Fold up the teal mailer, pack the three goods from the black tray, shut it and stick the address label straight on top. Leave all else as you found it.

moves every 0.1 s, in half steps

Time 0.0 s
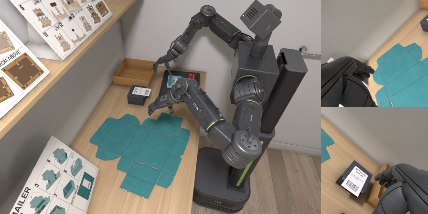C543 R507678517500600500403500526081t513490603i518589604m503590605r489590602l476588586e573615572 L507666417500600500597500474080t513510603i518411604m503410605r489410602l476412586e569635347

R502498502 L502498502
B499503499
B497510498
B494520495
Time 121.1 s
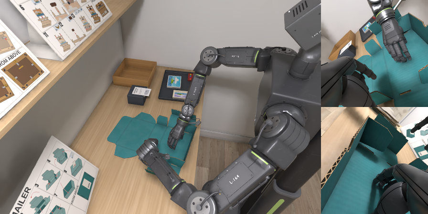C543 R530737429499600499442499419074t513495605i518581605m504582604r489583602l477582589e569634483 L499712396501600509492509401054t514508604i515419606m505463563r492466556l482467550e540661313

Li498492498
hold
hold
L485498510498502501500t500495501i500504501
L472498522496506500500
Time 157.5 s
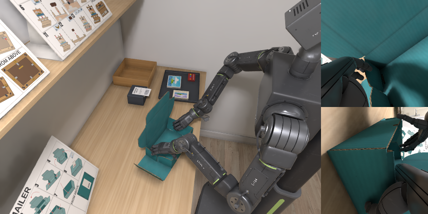C543 R531730453446576535446500416016t512529603i517558605m504556605r489553602l477555592e608653503 L511723401494600503592507462080t513523596i518405600m503397597r490408601l476410584e581688332

R499504503t505524489
Rm500488496
Rt506524489
hold
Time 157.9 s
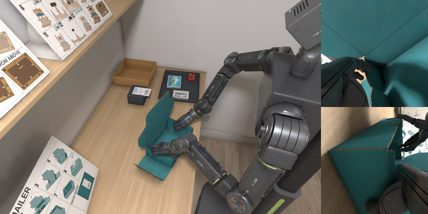C543 R531730453446576535446500416014t512529603i516557605m504555605r490552602l477553592e608653503 L511723401494600503592507462080t513523596i518405600m503397597r490408601l476410584e581688332

hold
R498506501t503513496i501491498m500494498r500496499
R498510501t499500500i500501500m501500500r500501500
R498512501t500499500m500501500l500501500
Rt500499500i499502500m500502500r500502500l500502500
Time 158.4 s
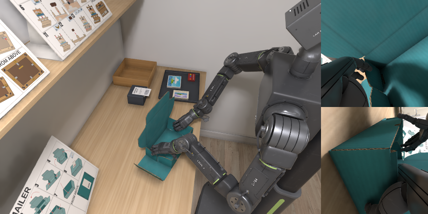C543 R531731453446576535446500416019t511527603i516559605m504557605r489554602l477553592e607653503 L511723401494600503592507462080t513523596i518405600m503397597r490408601l476410584e581688332

Rt501499500i500501500m500502500r500502500l500503500
Rt501498500i500502500m500502500r500503500l500504500
Rt501489501i501508500m500508500r500511500l500510500
R499502503t501482501i501514500m500512500r500518499l499515500
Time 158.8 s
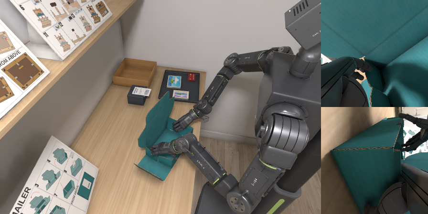C543 R531732453446577535446500416031t512521604i516565605m504563605r489561602l477560592e608654502 L511723401494600503592507462080t513523596i518405600m503397597r490408601l476410584e581688332

Rt501485501i502515499m500514499r500514499l500514500
Ri502511499m500511499r500507500
R500500500i502506499m500505499l501503499
Rm500498500r500499500
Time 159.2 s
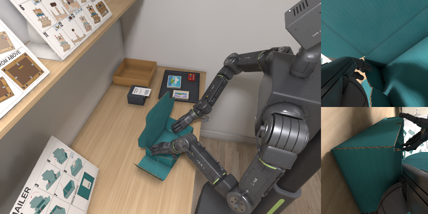C543 R531732454446577535446500416056t513509604i518579604m503575605r489571602l477572592e608654502 L511723401494600502592507462080t513523596i518405600m503397597r490408601l476410584e581688332

Ri501499501m500495501r500499500
Ri501497501
R500502500i500496501m500496500
R501506502i500495501m500496500
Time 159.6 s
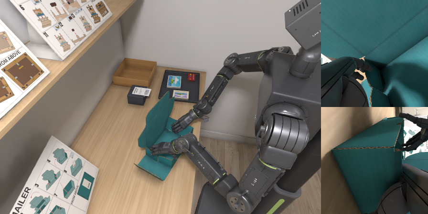C543 R531732454446577535446500416054t513509604i519577605m503572605r489570602l477572591e608654502 L511723401494600503592507462080t513523596i518405600m503397597r490408601l476410584e581688332

R501510502i499495501
R500512500i499495500m500496500
R500514500i499496500
R500516500i500496500
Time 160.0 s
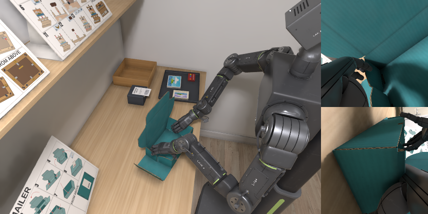C543 R531733453447577534446500416050t513508604i518573605m503569605r489570602l477572591e607654502 L511723401494600503592507462080t513523596i518405600m503397597r490408601l476410584e581688332

R499516498i500497500
R497518499e499512492
R497518499m500500499e499514492
R497518499m500502500e503516490
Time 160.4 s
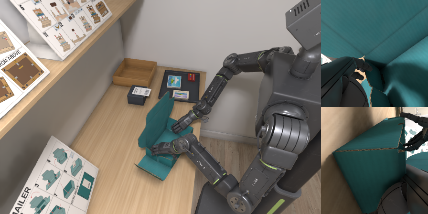C543 R531733453448578534446500416048t513509604i518571605m503568605r489570602l477572591e606654502 L511723401494600503592507462080t513523596i518405600m503396597r490408601l476410584e581688332

R497520499i500500499e505518490
R496520500i500501500
R496520500
R496520500
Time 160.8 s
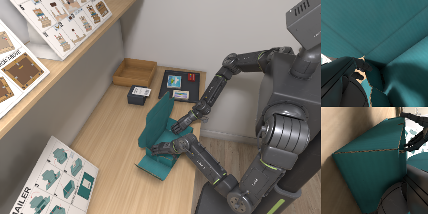C543 R530734452448579533446500416050t513509604i518572605m503570605r489570602l477572591e605654502 L511723401494600503592507462080t513522596i518405600m503396597r490408601l476410584e581688332

R496520501
hold
Ri500498500
hold
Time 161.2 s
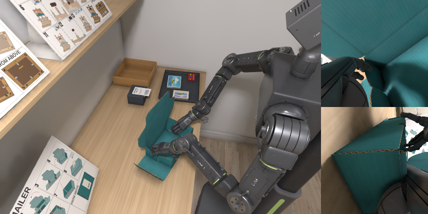C543 R530734452449579533446500416050t513509604i518571605m503570605r489570602l477572591e605654501 L511723400494600503592506462080t513522596i518405600m503396597r490408601l476410584e581688332

Ri500498500
hold
Rt499501500
hold
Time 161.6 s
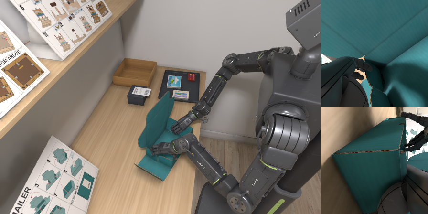C543 R530734452449579533446501416049t512509604i518571605m503570605r489570602l477572591e604654501 L511723400494600503592506462080t513522596i518405600m503396597r490408601l476410584e581688332

hold
R496502501
R496488501
R500486506
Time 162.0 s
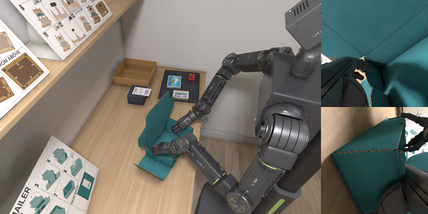C543 R530733452448578534446501416049t512509604i518571605m503570605r489570602l477572591e605654502 L511723401494600503592507462080t513523596i518405600m503397597r490408601l476410584e581688332

R504488511t501500500
Ri500498500
R504496505
Ri500497500
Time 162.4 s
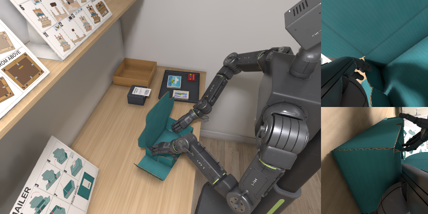C543 R531732454446577535446500416049t513509604i518572605m503570605r489570602l477572591e607653503 L511723401494600502592507462080t513523596i518405600m503397597r490408601l476410584e581688332

Ri500496500
hold
hold
Ri499496500
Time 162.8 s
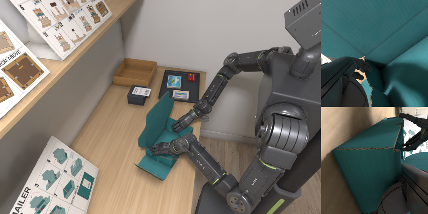C543 R531732454446577535446500416049t513509604i518571605m503570605r489570602l477572591e607653503 L511723401494600502592507462080t513523596i518405600m503397597r490408601l476410584e581688332

Ri499496500
R500502500
R498506501i500496500
R498510501
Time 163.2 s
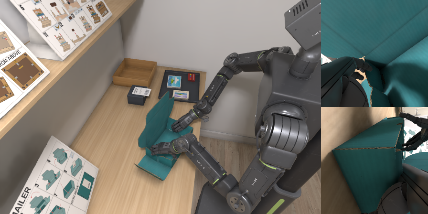C543 R531732454446577535446500416048t513509604i517569605m503570605r489570602l477572591e607654503 L511723401494600502592507462080t513523596i518405600m503397597r490408601l476410584e581688332

R498514501
R499514498
R499516498
R497518499
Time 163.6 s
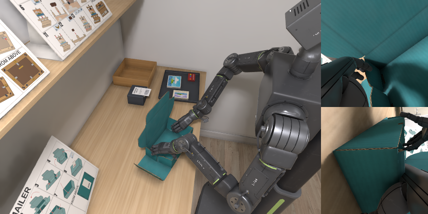C543 R531733453447577534446500416047t513509604i517567605m503570605r489570602l477572591e607654502 L511723401494600502592506462080t513522596i518405600m503397597r490408601l476410584e581688332

R497518499i501500500
R497518499
R497518499i500501500
R497518499
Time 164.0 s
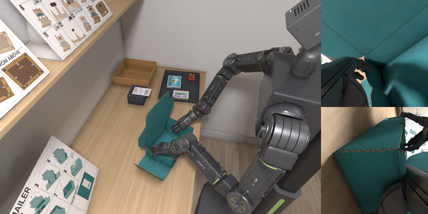C543 R531734453448578534446500416047t513509604i518568605m503570605r489570602l477572591e606654502 L511723401494600503592506462080t513522596i518405600m503396597r490408601l476410584e581688332

R496518500i500502500
R496518500
R496518500
R496518500
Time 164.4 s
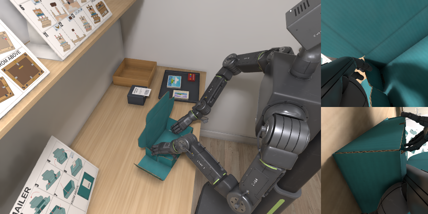C543 R530734452448579533446500416048t513509604i518570605m503570605r489570602l477572591e605654501 L511723401494600503592506462080t513522596i518405600m503396597r490408601l476410584e581688332

hold
hold
hold
hold
